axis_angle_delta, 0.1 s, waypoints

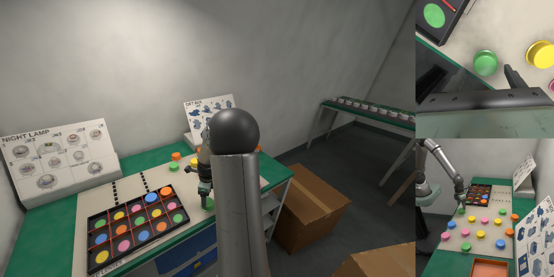R 462 -167 74, 0 0 -100, 70 -71 0, 80. Base. Camera 9 103 709, 73 -45 -52, -52 -85 0

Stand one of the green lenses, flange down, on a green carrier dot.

position: -0.2 -0.2 -0.1; rotation: -0.22 0.42 -0.88 0.3
base: 0.0 0.0 0.0
